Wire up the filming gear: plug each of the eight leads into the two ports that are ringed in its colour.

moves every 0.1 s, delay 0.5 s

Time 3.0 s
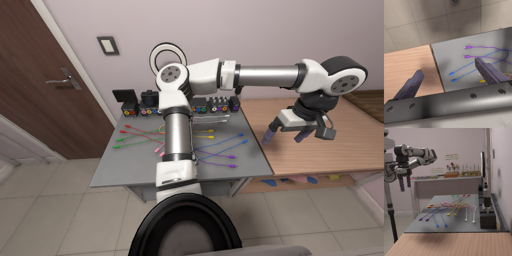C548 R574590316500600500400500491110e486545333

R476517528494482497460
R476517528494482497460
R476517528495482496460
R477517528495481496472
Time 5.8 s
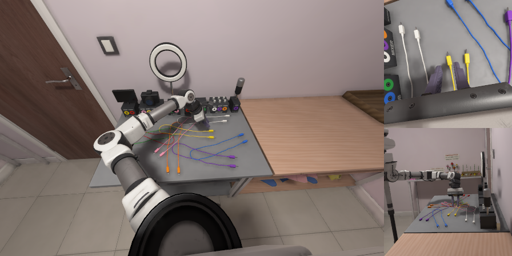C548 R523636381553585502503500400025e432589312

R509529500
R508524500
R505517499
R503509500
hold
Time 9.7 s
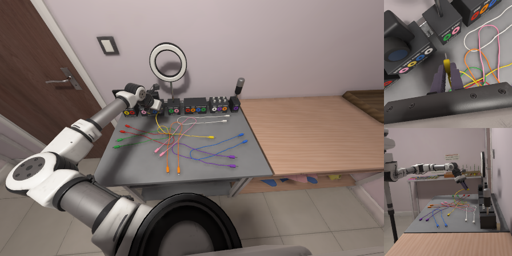C548 R450622398519585550594499466012e411574282

R490520508500492500500
R496514506500496500500
R498510504
R500506502
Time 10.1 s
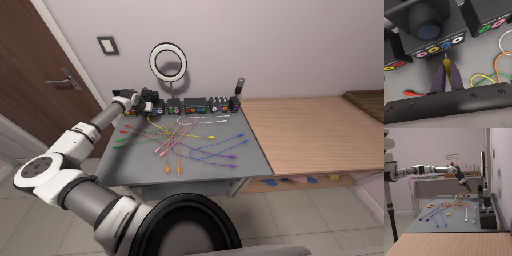C548 R433632404505585553600499492012e412577284

R500503501500500500500
hold
hold
hold
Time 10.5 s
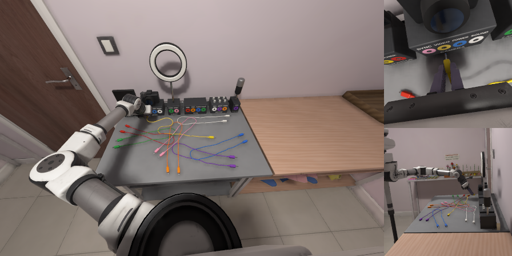C548 R427640407498585553600499504012e413581287

R500499504
R500499508
R500500509500499500500
R500500507
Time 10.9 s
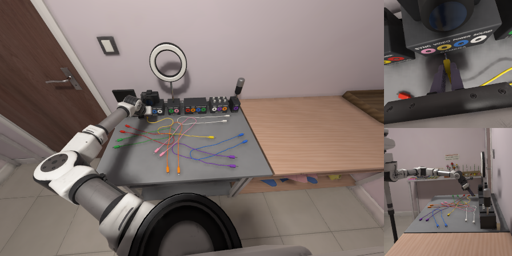C548 R427642408498585553600499505012e413582288

R500500506
R500500505
hold
hold
hold
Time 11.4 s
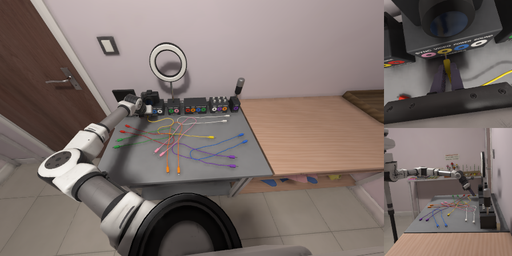C548 R427642410498585553600499505012e415582290

R500500506
R500500510
R500501513
R500501513
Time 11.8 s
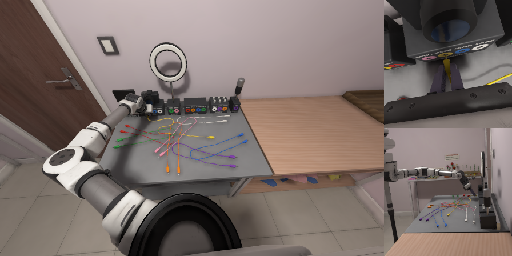C548 R427642412498585553600499506012e416582292

R499502513
R500502509
hold
R500501508502500501500
hold
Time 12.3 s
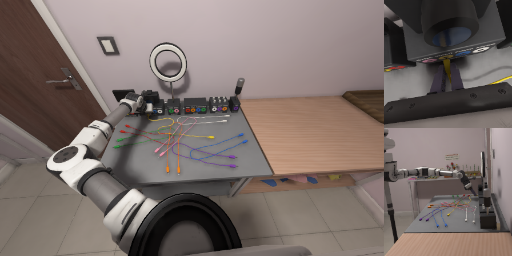C547 R427642414498585552600499506012e417582294

hold
R500501504
R501500500
R501500499
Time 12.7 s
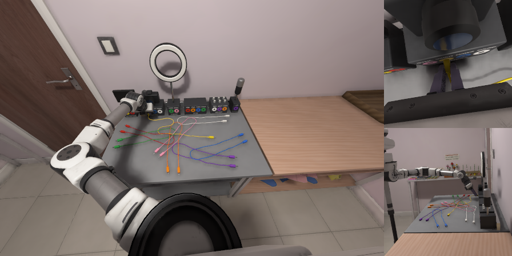C547 R427642415498586552600499505012e417582296

R501500499
hold
hold
R501500499500501500511
hold
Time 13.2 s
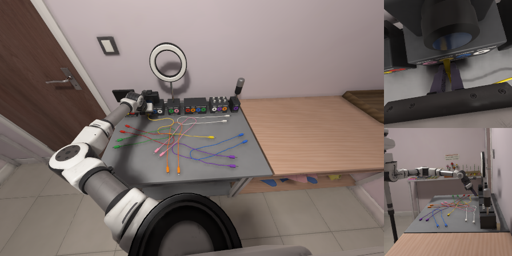C548 R427642415497585552600500506012e417582294

hold
hold
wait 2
R502496497
R506489492
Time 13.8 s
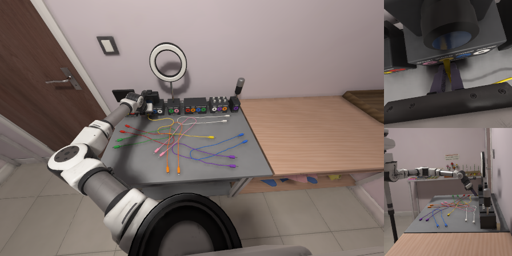C548 R427642414497585553600500505012e417582294

R517483488500503500511
R533482487499507500500
R547484489499512500500
R554487493499514500500
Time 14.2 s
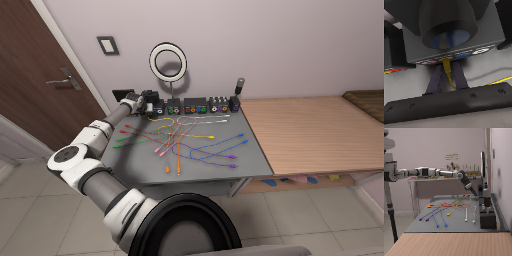C548 R427642414497585553600500505023e417582294

R557491496498515499500
R558494498498515499500
R558496500499516500500
R558497501499516500500
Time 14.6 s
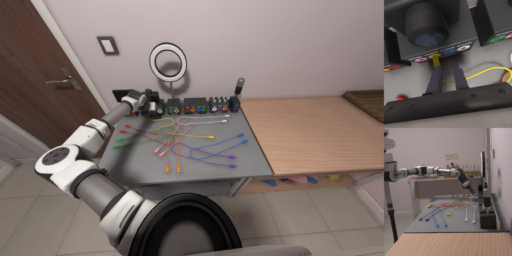C548 R437635409501585553600500499028e415578291

R558498502498515500500
R558500503498515500500
R558501503499515501500
R557501504499515501500
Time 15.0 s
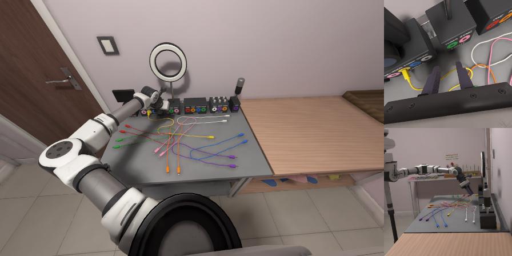C548 R460632407512586550597500477034e417576294

R557502504499515500500
R557503504499515500500
R557504504499515501500
R557504505499515501500
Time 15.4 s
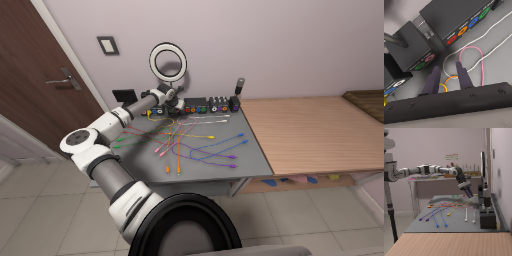C548 R484631408522587544590500457034e423576303

R556506506499515501500
R555507506499515501500
R555507506499515501500
R555508506499515501500
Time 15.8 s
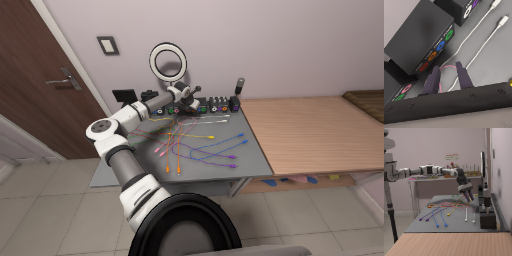C548 R507632409529588537579500439034e432577314

R551509505500513501500
R543510505500511500500
R534509505500509500500
R525508504500507500500
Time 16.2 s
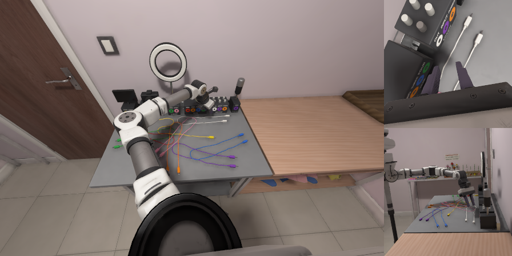C548 R530634411535589529564500423034e447579325

R517508503500505500500
R510507502500503500500
R506505501
hold
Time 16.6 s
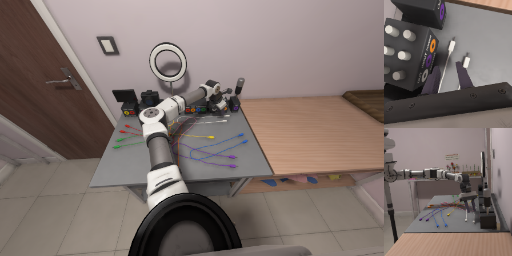C548 R550638413539590521549499413034e463581333

R501501501
hold
hold
hold
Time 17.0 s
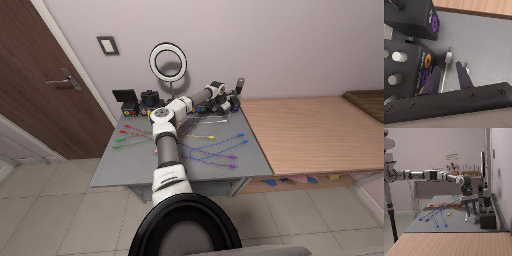C548 R556641414540590519543499410034e471584336

R503505501500502500500
R506511503500503500500
R508516504500504500500
R508517504500504500500
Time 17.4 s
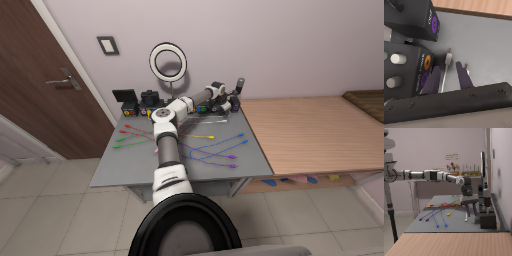C548 R557642414540590519543500410034e472584336

R506514503
R504510502
R501506501
hold
R500502500500501500466
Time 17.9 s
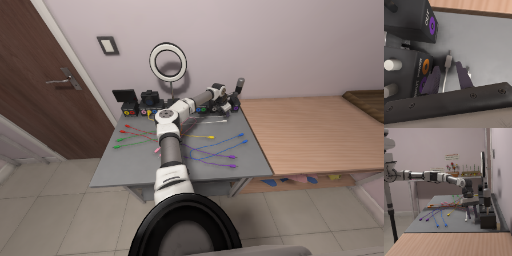C548 R559645415541590517540499408034e475586336

R500501500
hold
R500501500499500500500
hold
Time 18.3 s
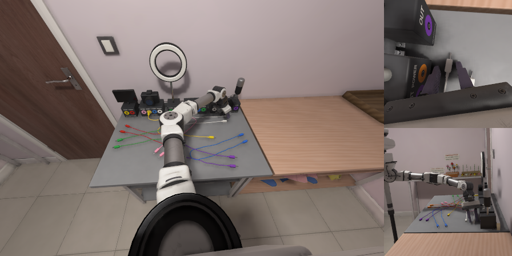C548 R561650416541590517538500408034e479589337

hold
hold
hold
hold
hold
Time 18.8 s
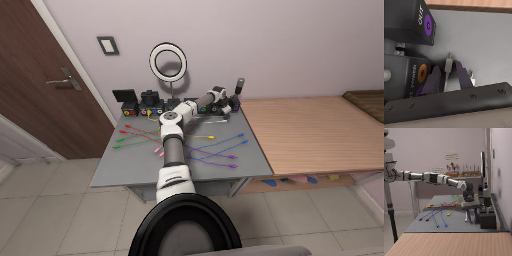C548 R561650416541590517538500407034e478589337

hold
hold
R499491500500499500500
R496478499500498500500
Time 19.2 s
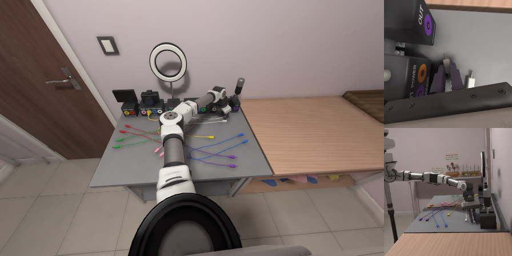C548 R561650416541590517538500407012e478589337

R488463498500493500500
R479454497500488500500
R469454496500485500500
R461458494499485499500
R454466493499485499500
R450471493500485500500
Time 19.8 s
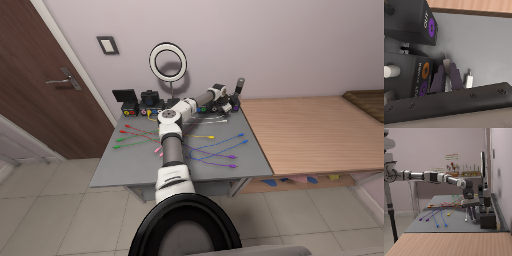C548 R559644415540590518540500408012e477586337

R447478493500485500500
R444482493500485500500e462489477
R442488492499485500500e464492476
R442491493499485500500e466494475
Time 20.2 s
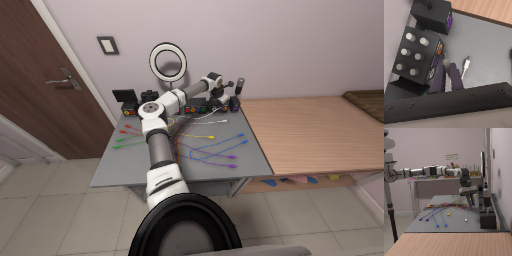C548 R546626414536590526558500419012e464576334

R442495493500485500500
R441499493500484500500
R441502494499484500500
R441504495499485501500
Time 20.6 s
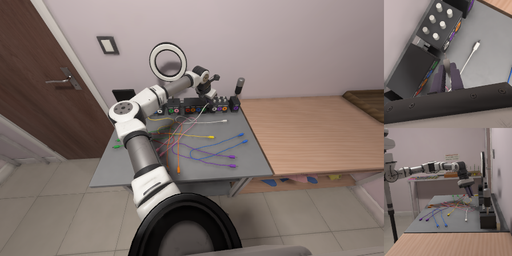C548 R524617411530589533574500433012e447568325

R441507495500485501500
R441510495500484500500
R442514496500484500500
R443518497500485501500
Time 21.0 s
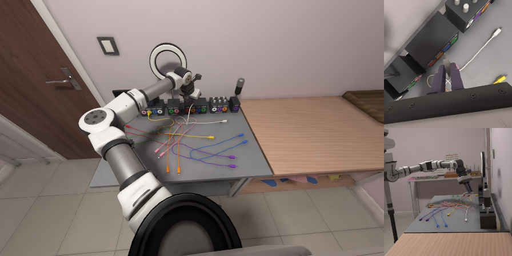C548 R500616408522590538587499451012e434567314

R446523498500485501500
R449526500500485500500
R457530503500486500500
R467530505500488500500
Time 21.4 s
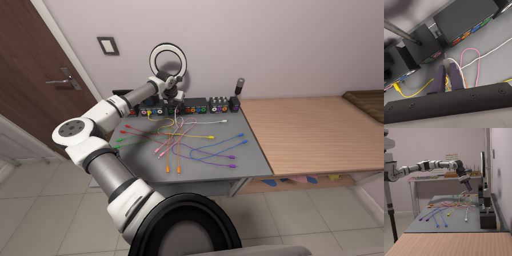C548 R475619407513590542596499471012e424567304

R479527505500491500500
R488522505500493500500
R494516504
R498511503
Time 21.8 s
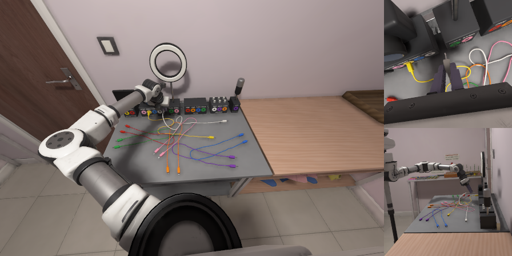C548 R454629407504590544600500492012e419570297

R499506502
hold
hold
hold
